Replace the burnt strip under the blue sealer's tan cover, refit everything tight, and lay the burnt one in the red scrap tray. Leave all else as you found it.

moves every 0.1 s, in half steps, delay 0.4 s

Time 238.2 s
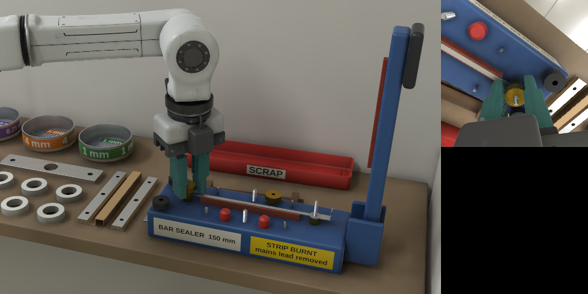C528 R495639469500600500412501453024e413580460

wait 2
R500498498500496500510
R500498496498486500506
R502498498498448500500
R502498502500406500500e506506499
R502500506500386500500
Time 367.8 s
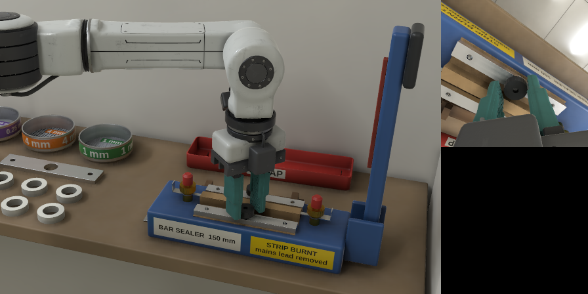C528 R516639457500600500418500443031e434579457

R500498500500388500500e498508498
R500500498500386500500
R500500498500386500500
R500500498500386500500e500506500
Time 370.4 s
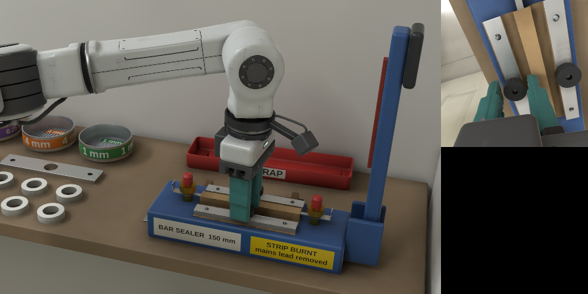C528 R516639456500600500541500591028e434589456

hold
hold
hold
hold
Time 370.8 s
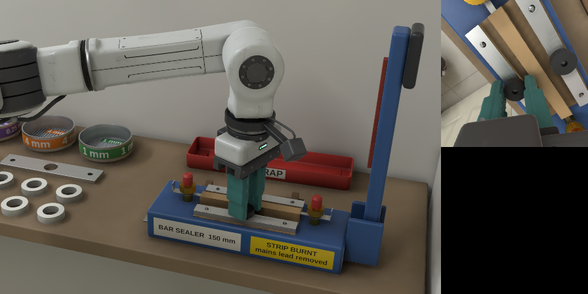C528 R516639456500600500567500574025e434588456

R500500500500508500500
R500500500500518500500
R500500500500526500500
R500500500500526500510
R500500500500516500509
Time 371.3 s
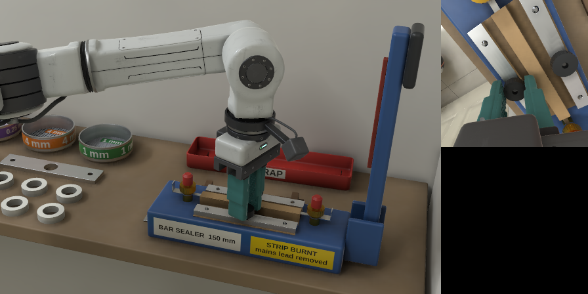C528 R516639456500600500561500579025e434589456

hold
hold
R500500498500502500500
hold
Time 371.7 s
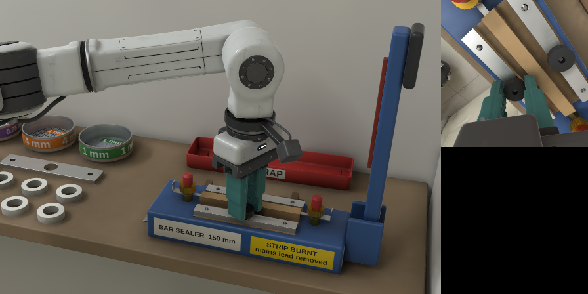C528 R516639456500600500572500569025e434588456

R500498500
hold
hold
hold
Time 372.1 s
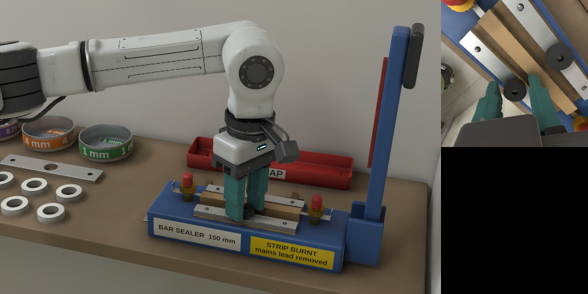C528 R516639456500600500574500567034e434588456

R500482498500502500500e500482504
R500460498500508500500
R498434494500532500500
R497418490500558500540
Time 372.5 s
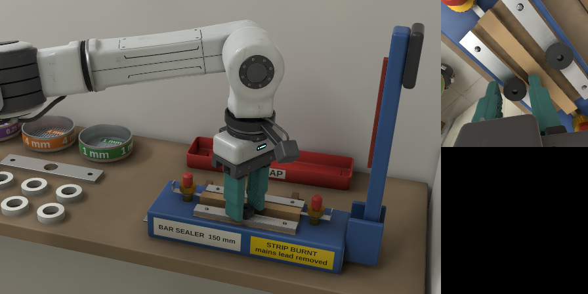C528 R516639456500600500574500567034e434588456

R497406484500580500540
R494402478500592500540e499420506
R494406476500590500540
R492412479500578500540e492416501
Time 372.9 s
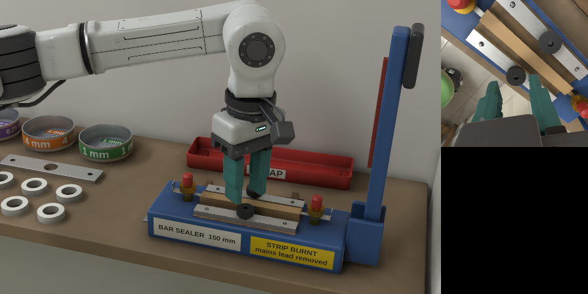C528 R516629455500600500584500554034e434583457

R496434482500556500540e496428496
R497454488500534500539
R498480494
R500488498500504500500
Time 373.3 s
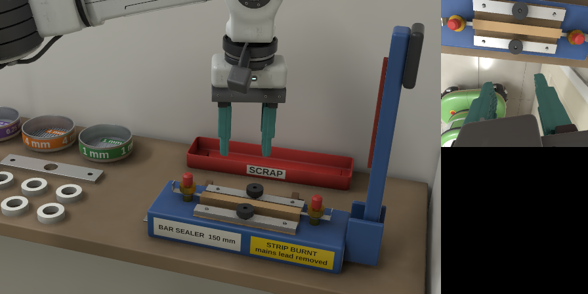C528 R515609451500600500600500494051e434569458

hold
hold
hold
hold
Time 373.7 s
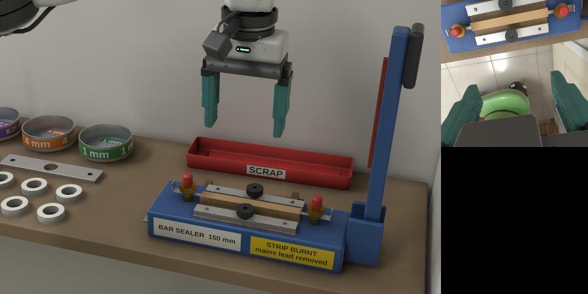C528 R514601449500600500596500472087e434559457

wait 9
R500500498
hold
hold
hold
hold
